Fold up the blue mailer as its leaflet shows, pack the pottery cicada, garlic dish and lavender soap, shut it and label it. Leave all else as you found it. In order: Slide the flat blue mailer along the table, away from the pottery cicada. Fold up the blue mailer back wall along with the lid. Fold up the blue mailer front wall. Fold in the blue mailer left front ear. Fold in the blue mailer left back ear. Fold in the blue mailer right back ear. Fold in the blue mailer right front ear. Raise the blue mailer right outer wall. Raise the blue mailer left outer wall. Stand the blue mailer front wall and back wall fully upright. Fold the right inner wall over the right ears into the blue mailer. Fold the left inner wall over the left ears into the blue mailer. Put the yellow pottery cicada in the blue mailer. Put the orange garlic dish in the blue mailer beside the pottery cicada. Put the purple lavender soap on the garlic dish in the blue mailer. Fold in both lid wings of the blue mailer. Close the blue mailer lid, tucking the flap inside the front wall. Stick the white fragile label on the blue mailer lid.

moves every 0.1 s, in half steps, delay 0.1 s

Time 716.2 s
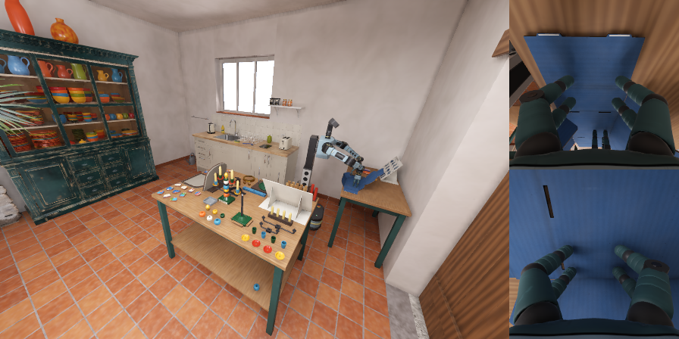C523 R816728706500600500553500585056t519464631i519536631m481536631r481464631e756643669 L850724765485597478584501446056t519537631i519464631m481464631r481536631e821643837

L528512417
L469502436
L424488481e502488534
L401474509e500478573
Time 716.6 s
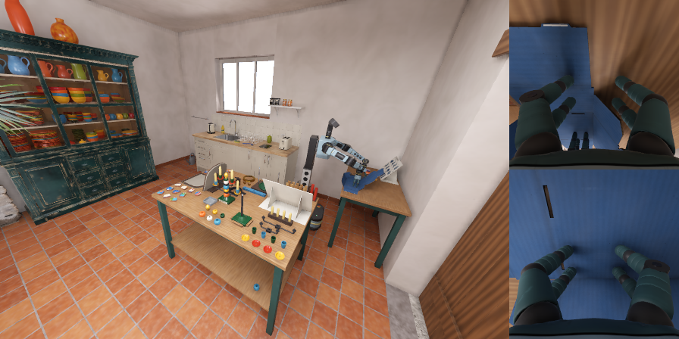C523 R816728706500600500553500585057t518464631i519537631m481536631r481464631e756643669 L858726754485597479584501446056t519537631i519464631m481464631r481536631e822646822

Rt500502500 L390460504e501472565
Ri500503501 L397460468e504478522
Rm500495500 L413468429
Rt500503500 L441492400
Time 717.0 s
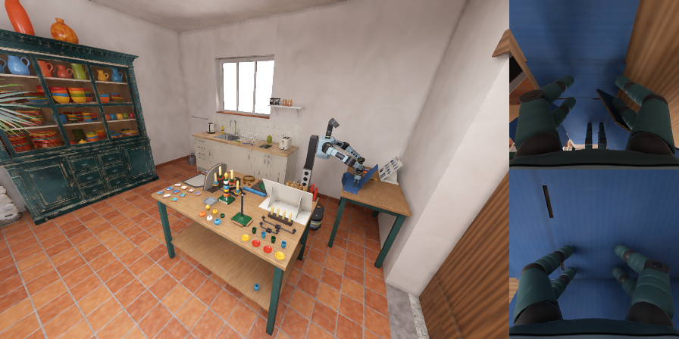C523 R816728706500600500553500585057t518463631i519536631m481536631r481464631e756643669 L842721753487597478585499447056t519537631i519464631m481464631r481536631e822642832

L471518384
L491530401
L498522439
L509496486r500501501
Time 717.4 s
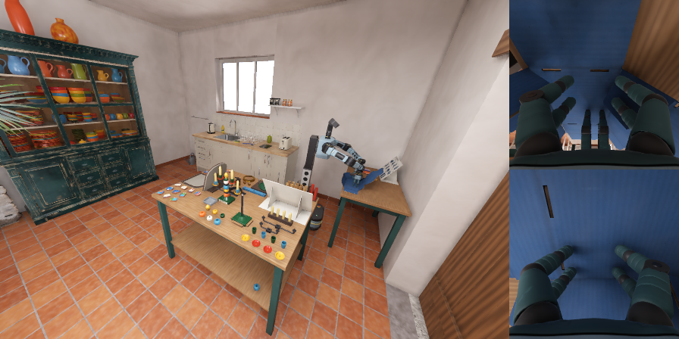C523 R816728706500600500553500585057t518464631i519537631m481536631r481464631e756643669 L835722736486597479584501446056t519537631i519464631m481464631r481535631e823644817

Rr500499501 L520464525
L524432543r500502501
L515404540e515448553
Ri500502501 L490400532499500496500r500502500
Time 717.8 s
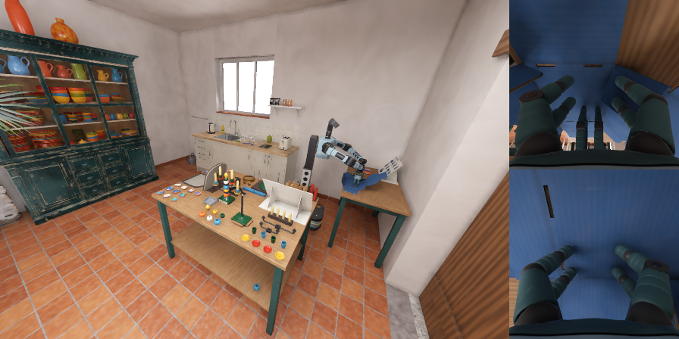C523 R816728706500600500553500585056t518464631i519537631m481535631r481464631e756643669 L837718737486597478585500447056t519537631i519464631m481464631r481535631e823643819

Ri500502500m500497500 L456416526498498487500
L421448526498496474500r500500499
Rm500498500 L387482526497496461500
Rt500501501 L366506528497496455500
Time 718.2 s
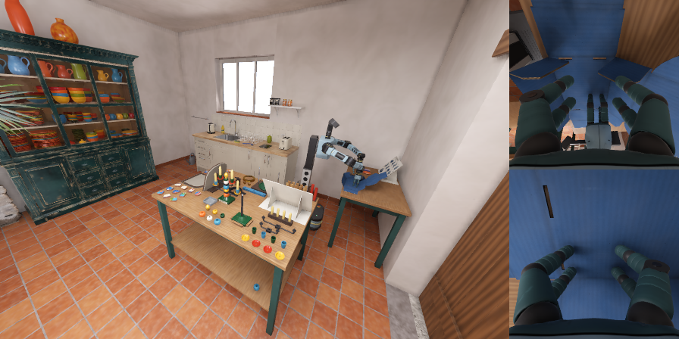C523 R816728706500600500553500585055t518465631i519537631m481534631r481464631e756643669 L832703742494597477585493448056t519537631i519464631m481464631r481537631e825635828

Ri500502501 L356518527494496450500
Rm500499501 L354520524494494450500
L359522523492494451500
Rt501500500r500499500 L387528513492494460500
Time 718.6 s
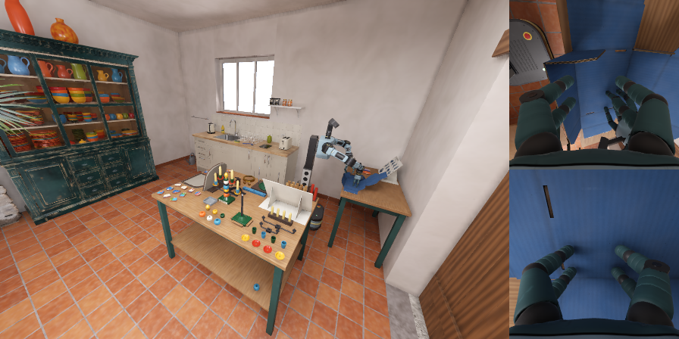C523 R816728706500600499553500585055t518465631i519537631m481534631r481464631e756643669 L810706747523594476580468450056t519537631i519464631m481464631r481536631e824636829

Rm500500501 L431544500494496471500
Rm500500501 L478560485496498484500
Ri500501500m500501500 L510572476
Rt500499500 L522564477
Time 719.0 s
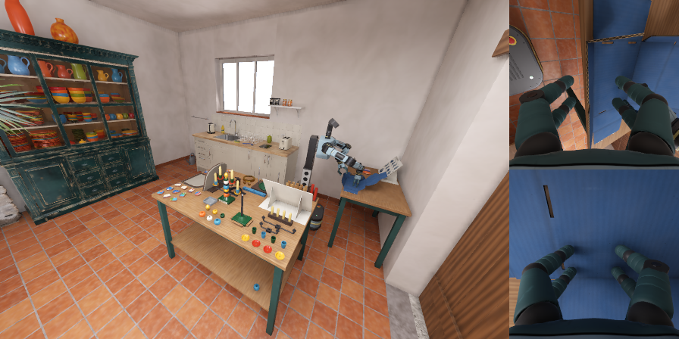C523 R816728706500600500553500585055t519465631i519537631m481535631r481464631e756643669 L796712747542587474574451454056t519537631i519464631m481464631r481536631e822645817

L517540484
hold
Rt500499500
Rt500498500m500502500r500499500
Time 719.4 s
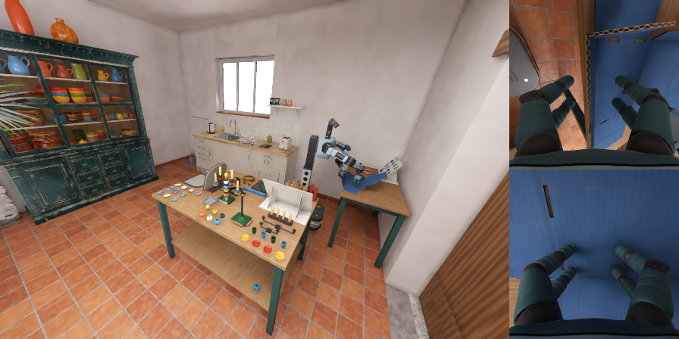C523 R816728706500600500553500585055t519465631i519537631m481535631r481464631e756643669 L799720745542587474573450454056t519537631i519464631m481464631r481536631e821648815

hold
R494508498t500498501i500500501 L500500500499500497500t500495500i500505500m500505500r500495500
R494478498m500503501 L497502503494500492500
R495442496500498500500 L492504504492500485500t500495500i500505500m500505500r500495500
R487418488501488496500t500499500m500501500 L491504503491500487500t500495500i500505500m500505500r500495500
